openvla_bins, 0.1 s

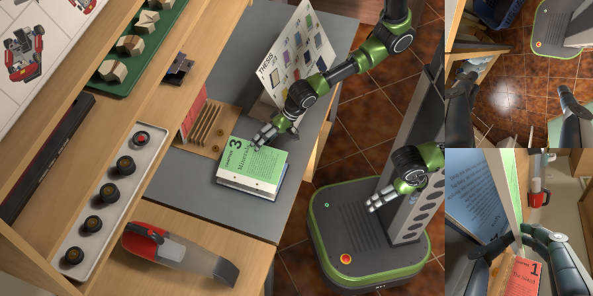R 116 -6 1651, -73 68 3, -26 -24 -94, 2, tips 0 -10 145, 12 9 146, -12 9 145. L 516 167 1480, -20 59 78, 95 -7 29, 126, tips 0 75 145, 12 -74 147, -12 -74 147. Base. Camera 1485, -8 -54 -84

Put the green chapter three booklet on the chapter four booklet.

128 129 130 132 135 124 0 128 128 128 128 128 128 128 128 128 128 128 128 128 128 128 255 128 128 128 128 128 128 128 128 128 128 128 128
